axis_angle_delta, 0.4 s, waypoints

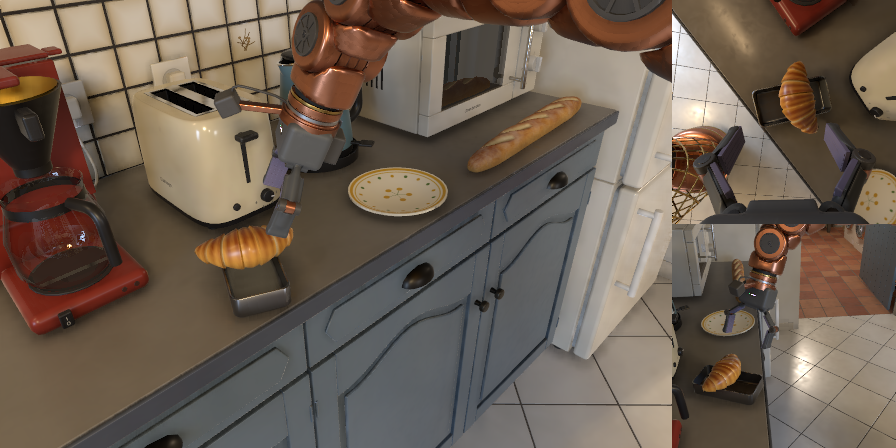R 597 517 133, 3 42 -91, 98 18 12, 96. Camera 36 401 457, 85 5 -53, 4 -100 -4

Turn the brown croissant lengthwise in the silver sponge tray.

position: 2.4 3.6 -4.0; rotation: 0.28 -0.02 0.96 11.7
